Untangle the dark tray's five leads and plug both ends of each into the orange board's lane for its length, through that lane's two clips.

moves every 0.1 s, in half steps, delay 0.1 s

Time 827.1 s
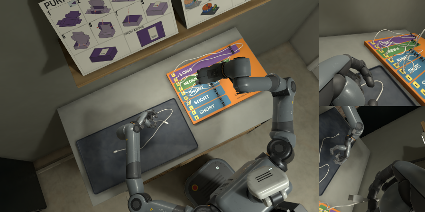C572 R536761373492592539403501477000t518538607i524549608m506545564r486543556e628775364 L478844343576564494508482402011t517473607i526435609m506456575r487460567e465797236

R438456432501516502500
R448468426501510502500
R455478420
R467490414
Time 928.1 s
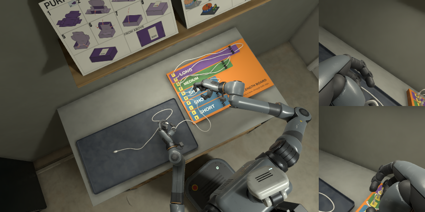C572 R539830381450583475435483575015t516525608i526568609m506544575r487540567e661814340 L493856343525535590594513469010t517472608i526435609m506456575r487460567e508846204

R542494564488500483500t501501500 L477492486497502503500e474486488
R533496551491500486500i500499500 L482488490490504506500e449472488
R521496532494500490500 L484482490481508510500
R509498512497500495500 L484474490474512516500
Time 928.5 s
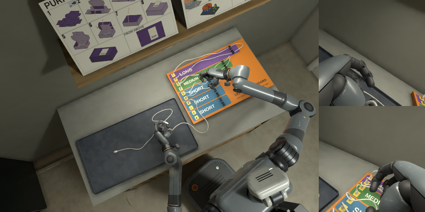C572 R549829394460586468434498575014t517526608i526567609m506544575r487540567e661805345 L489855340526539588593514467010t517472608i526435609m506456575r487460567e503843202

L484468488469514519500
L485464486465514518500
L487462487464514520500
L486462489464516520500
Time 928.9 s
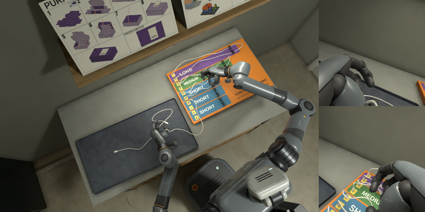C572 R550828396462586467434500575013t517526608i526567609m506544575r487540567e660804346 L485849338527560575588517455010t517472608i526435609m506456575r487460567e481826202

L486464489464516520500
L486466489465514518500
L488470489470512515500
L492476492476510513500
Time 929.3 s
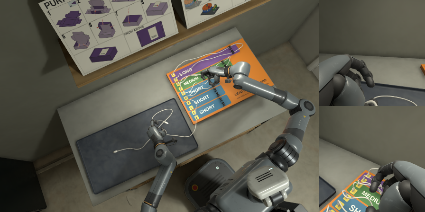C572 R550828396462586467434500575013t517526608i526567609m506544575r487540567e660804346 L482842335524579556580517442010t517472608i526435609m506456575r487460567e468806206

L495484495486506509500e487464513
hold
hold
hold
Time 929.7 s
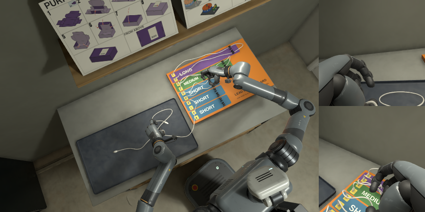C572 R550828396462586467434500575013t517526608i526567609m506544575r487540567e660804346 L480838333520588543575514436010t517472608i526435609m506456575r487460567e464798209

hold
hold
L500510498493504503500
L499524494485510505500
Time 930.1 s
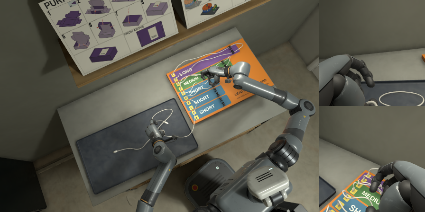C572 R550828396462586467434500575013t517526608i526567609m506544575r487540567e660804346 L480838333520588543575514436010t517472608i526435609m506456575r487460567e464798209

L498534489478512507500
L499540487475514509500
L499542487473516508500
L499542487473516510500
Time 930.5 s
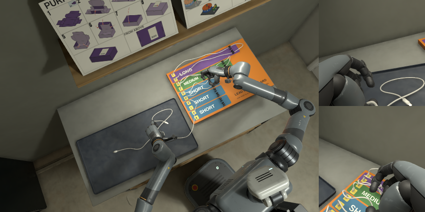C572 R550828396462586467434500575013t517526608i526567609m506544575r487540567e660804346 L480844331518594530570509429010t517472608i526435609m506456575r487460567e463796211

L501542488473516510500
L499544487473516510500
L499542487473514508500
L499540487475514509500e497494530
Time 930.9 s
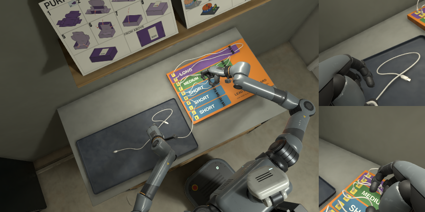C572 R550828396462586467434500575013t517526608i526567609m506544575r487540567e660804346 L480855327513599505559496419010t517472608i526435609m506456575r487460567e463795217

L500532492480512508500
L499522494486508505500t500503500i500497500
L501510496493504503500t500509500i501492500
Lt499514502i501487501
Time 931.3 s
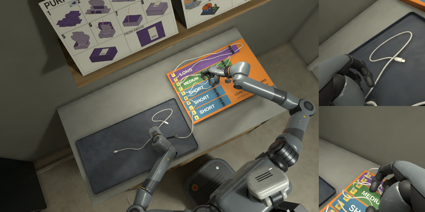C572 R550828396462586467434500575013t517526608i526567609m506544575r487540567e660804346 L479862324508599490553487416010t517472608i526435609m506456575r487460567e462794222

R500500500 Lt499517508i501483508
L500500500t499516513i501482515
Lt500516513i501487513
hold
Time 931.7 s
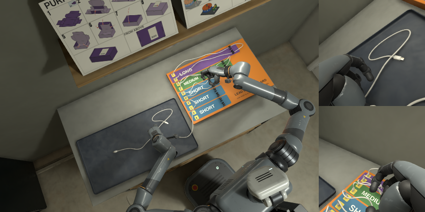C572 R550828396462586467434500575013t517526608i526567609m506544575r487540567e660804346 L479862324507599488552486416038t516490616i527415618m506456575r487460567e462794223

Lt501506503i500496502
hold
hold
Lt500501500
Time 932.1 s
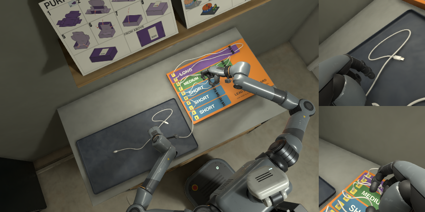C572 R550828396462586467434500575013t517526608i526567609m506544575r487540567e660804346 L479862324507599488552486416053t517501624i528407625m506456575r487460567e462795223

hold
hold
hold
L505496489
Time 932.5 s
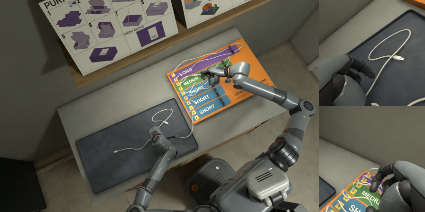C572 R550828396462586467434500575013t517526608i526567609m506544575r487540567e660804346 L479862324507599488552486416054t517501624i528406625m506456575r487460567e462795223

L509492480
L512490476
L512490474
L514492475
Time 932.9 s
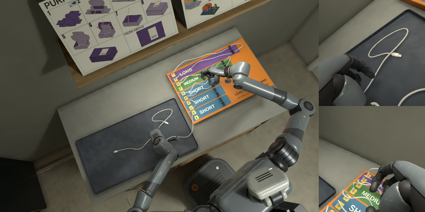C572 R550828396462586467434500575013t517526608i526567609m506544575r487540567e660804346 L481861320507599489552486416054t517501624i528406625m506456575r487460567e462794220

L512490476
L511484480
L507476481
L504464484
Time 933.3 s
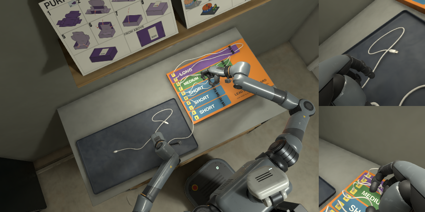C572 R550828396462586467434500575013t517526608i526567609m506544575r487540567e660804346 L484858315507599489552487416054t517501624i528406625m506456575r487460567e462792215

L501452488
L500448492
L497448493
L496448493
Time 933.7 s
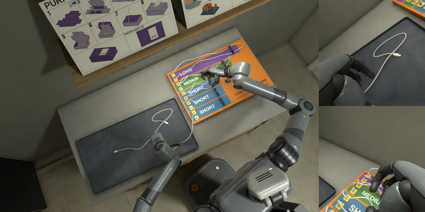C572 R550828396462586467434500575013t517526608i526567609m506544575r487540567e660804346 L484848312507599489552487416054t517501624i528406625m506456575r487460567e462786212

L497448493e499466494
L497454493e499466494
L497460493
L499476496
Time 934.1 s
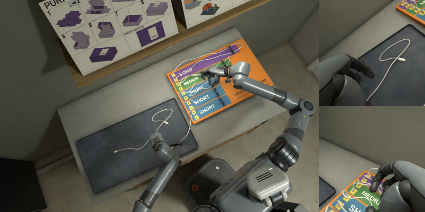C572 R550828396462586467434500575013t517526608i526567609m506544575r487540567e660804346 L483837311507599489552487416054t517501624i528406625m506456575r487460567e462779210

hold
hold
hold
hold
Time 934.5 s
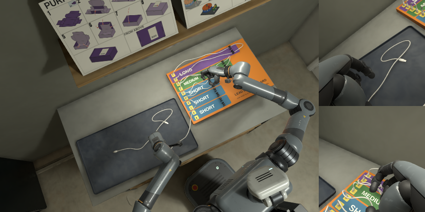C572 R550828396462586467434500575013t517526608i526567609m506544575r487540567e660804346 L483835311507599488552486416054t517501624i528406625m506456575r487460567e462777209

hold
hold
R487490476499508504500t500503500i500496500 L496498507506498493500
R473480450497516505500t500501499i500498499 L492496517512498484500
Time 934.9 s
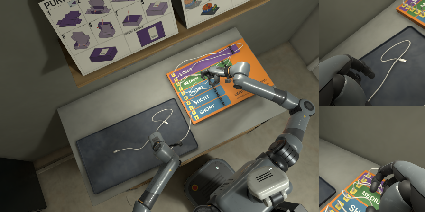C572 R550828395462586467435500576013t517526608i526567609m506544575r487540567e660804346 L483835311508599489552486416054t517501624i528406625m506456575r487460567e462777209

R462472427494522509500t501507498i500493497m500500498r500500498 L489494522520498476500
R454470415491526510500t500503500i500498500m500499500r500501500 L488494526525498473500
R449472410491528510500t501503499i500496499m500500499r500500499 L487494528525496471500
R449474410491530510500t500498501i500501502m500500501r500500501 L487494530525496471500
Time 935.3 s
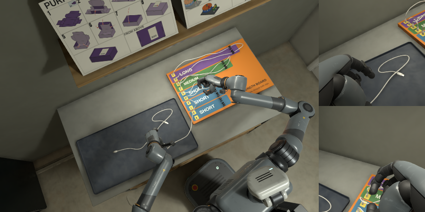C572 R540822379451582471449500586005t518531607i525562608m506544574r487540566e661807344 L482834317526597504551490415054t517501624i528406625m506456575r487460567e463778205

R447480409491530512500t500500499i500498500 L486496532525498471500
R445484411493528513500t500506498i499493497m500500498r500500498 L486496532525498471500
R443490410493526511500t499500500i500501500m500500501r500500501 L487496530525496471500
R443498410494524509500m500500501r500500501 L487496530525496471500
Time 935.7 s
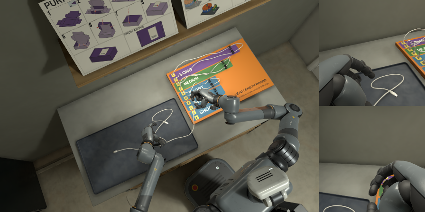C572 R528818360439576479469502595001t518533606i525558607m506544573r487540566e651817345 L480832324546586522551494414054t517501624i528406625m506456575r487460567e463780202

R443504410494524509500 L489498528523498471500
R443506410491524510500t500498501 L489498528523498473500
R443506412491522510500e394536489 L491498522520498478500
R446508417494520509500e395526483 L494498515514498485500e499506506
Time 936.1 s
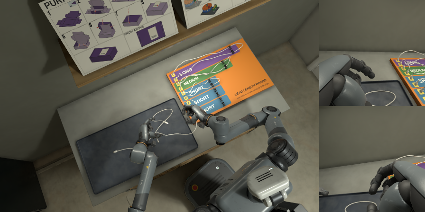C572 R515819340431571487487506599006t517530607i525562609m506544575r487540567e630828344 L478831331562569537552499415054t517501624i528406625m506456575r487460567e463784203

R456506432497518505500e412520479 L496498507
R470504452497512503500e437512479 L498498501502498499500
R486502474497506503500e470506489
R496502493
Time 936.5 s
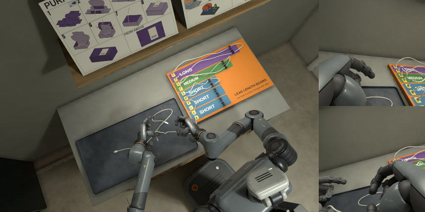C572 R506820327427568494498508600007t517530607i525562609m506544575r487540567e611832341 L477831333565564541553500415054t517501624i528406625m506456575r487460567e463785204

hold
hold
hold
hold
R494512501496492499500 L500500500
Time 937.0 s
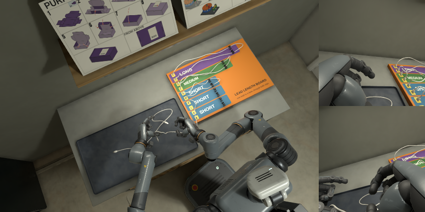C572 R505820327426567493498508600007t517530607i525562609m506544575r487540567e610832340 L477831333565564540553500415054t517501624i528406625m506456575r487460567e463785204

R485524503492486500500
R478534505490482500500
R474540506488478499500
R474542506487476501500
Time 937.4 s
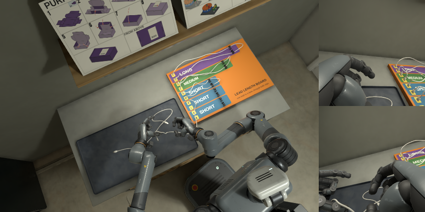C572 R503824327427567486492512599007t517530607i525562609m506544575r487540567e613833340 L477831333565564540553500415054t517501624i528406625m506456575r487460567e463785204

R476540505489478502500e523496506
R481532504492482500500
R485522503492488500500
R493512503496494501500
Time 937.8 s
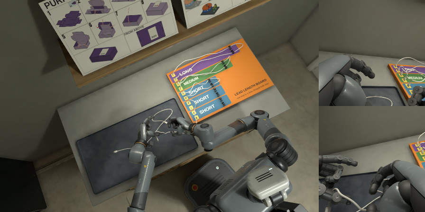C572 R497833328431564467474521594007t517530607i525562609m506544575r487540567e618833341 L477831333565564540553500415054t517501624i528406625m506456575r487460567e463785204

Lt500499499
R500500500
R500500500500500500500
hold
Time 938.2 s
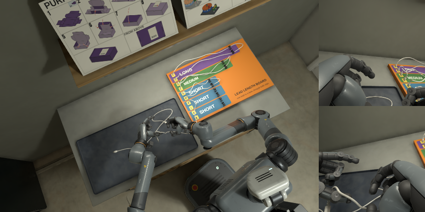C572 R496835328432563463472523593007t517530607i525562609m506544575r487540567e618833341 L477831333565564540553500415053t517500623i528406625m506456575r487460567e463785204

Lt500501500
hold
R498500500 Lt500501501
R486508497
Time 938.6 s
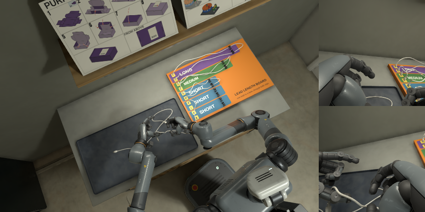C572 R496835328432563463471523593007t517530607i525562609m506544575r487540567e618833341 L477831333565564540553500415053t517501623i528406625m506456575r487460567e463785204

R472516495
R471518493
R477516493
R481514491
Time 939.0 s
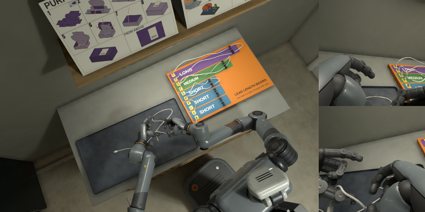C572 R492838327432564463471523593007t517530607i525562609m506544575r487540567e614834340 L477831333565564540553500415054t517502624i528406625m506456575r487460567e463785204

R486514490
R491510494
hold
hold
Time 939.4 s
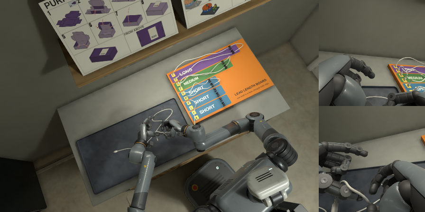C572 R488841325432563463471523593007t517530607i525562609m506544575r487540567e612835338 L477831333565564540553500415054t517502624i528406625m506456575r487460567e463785204

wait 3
R502500500
hold
Lt501499500
hold
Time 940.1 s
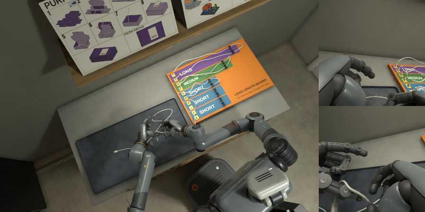C572 R489841325432564463472523593007t517530607i525562609m506544575r487540567e612835338 L477831333565564540553500415054t517502624i528406625m506456575r487460567e463785204

hold
hold
hold
Lt500501500
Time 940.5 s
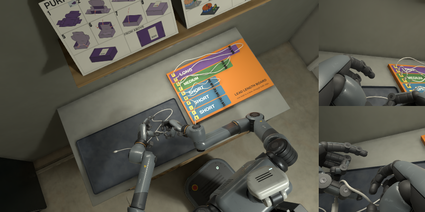C572 R489841326432564463472523593007t517530607i525562609m506544575r487540567e612835338 L477831333565564540553500415053t517500624i528406625m506456575r487460567e463785204

hold
Rt500505500i500497500
Rt500506500i500496500 Lt499500500
Ri500495500
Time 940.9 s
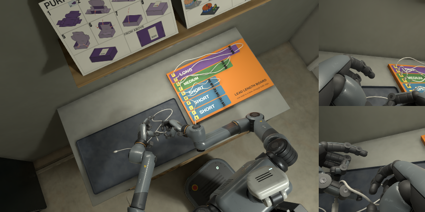C572 R489841326432564463472523593006t517531607i525562609m506544575r487540567e612835338 L477831333565564540553500415054t517501624i528406625m506456575r487460567e463785204

Ri500495500
Rt500502500i500495500
Ri500495500 Lt500500499
Rt500503500i500495500
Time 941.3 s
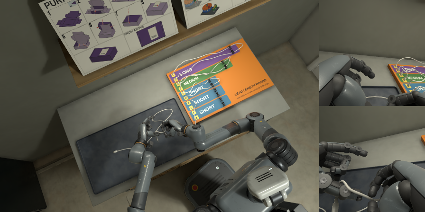C572 R489841326432564463472523593000t517536607i525556609m506544575r487540567e612835338 L477831333565564540553500415053t516501624i528406625m506456575r487460567e463785204

Rt500504500i500495500
Ri500495499 Lt501501500
Rt500505500i500495499
Rt500503498i500497498r500500499
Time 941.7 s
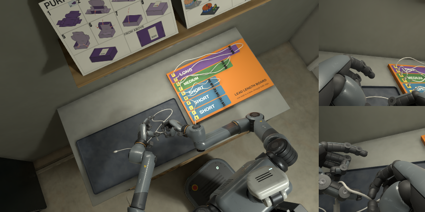C572 R489841326432564463472523593000t517537608i524552610m506544575r487540567e612835338 L477831333565564540553500415053t516501623i528406625m506456575r487460567e463785204

Rt501506496i500494496m500500498r500500497
Rt501510494i499491493m500500497
Ri499490494r500500497
Rm500500497r500500497 Lt500500501
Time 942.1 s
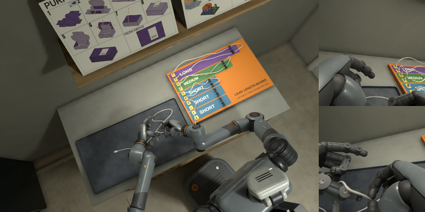C572 R489841325432564463472523593000t517538608i524551609m506544573r487540564e612835338 L477831333565564541553500415054t517502623i528406625m506456575r487460567e463785204

Rm500500497r500500497
Rm500500497r500500497
Rm500500497r500500497
Rm500500497
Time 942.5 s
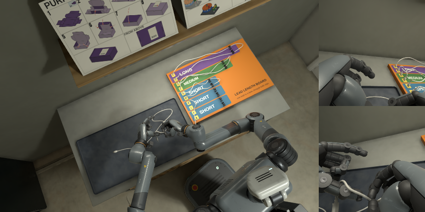C572 R489841325432564463472523593000t517538607i524550609m506544569r487540561e612835338 L477831333565564540553500415054t517502624i528406625m506456575r487460567e463785204

Rm500500497r500501497
Rm500500497
Rm500500497
Rr500501499 L500500498t500500499
Rm500501498 L504498491
Rr500501499 L509498481
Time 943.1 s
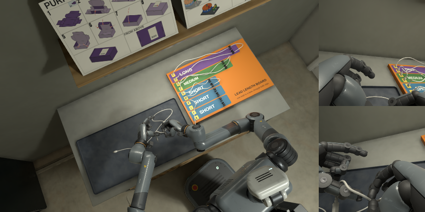C572 R489841326432564463472523593000t517539607i524550609m506544564r487542557e612835338 L477831333565564540553500415054t517501624i528406625m506456575r487460567e463785203

Rr500501499 L509496480
L507492481
L502486484
L495482486
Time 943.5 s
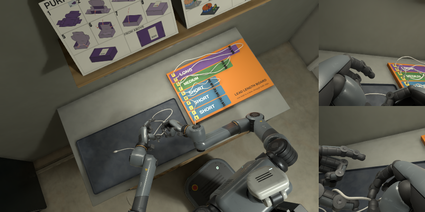C572 R489841325432564463471523593000t517539607i524550609m506545563r486543556e612835338 L478830329565564541553500415054t517501623i528406625m506456575r487460567e464782200

L490480489
L486478489
L480474487
L477472486
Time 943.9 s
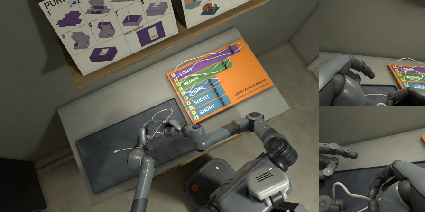C572 R489841326432564463472523593000t517539607i524550609m506545563r486543556e612835338 L476826326565564541553500415054t517501623i528406625m506456575r487460567e465779197

L476472488
L478476489
L487488493
hold
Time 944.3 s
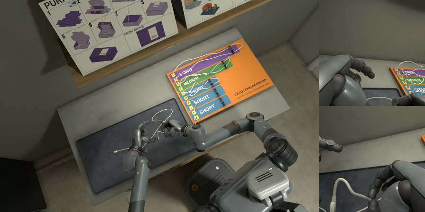C572 R489841326432563463472523593000t517539607i524550609m506545563r486543556e612835338 L471820323565564541553500415054t517502623i528406625m506456575r487460567e466776195

hold
hold
hold
L497500495494496492500t500495499i500504500
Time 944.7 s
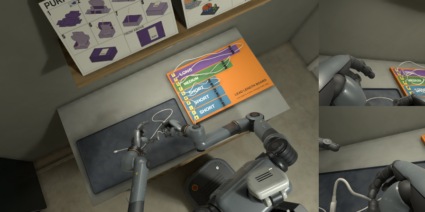C572 R489841326432564463472523593000t517539607i524550609m506545563r486543556e612835338 L471819323565564540553500415054t517502623i528406625m506456575r487460567e466775194

L494502490489492485500t500491494i499509493
L493502488485488478500t500485486i499512489
L491504486479486475500t500487486i499512485
L492504484478486472500t500492493i499506494
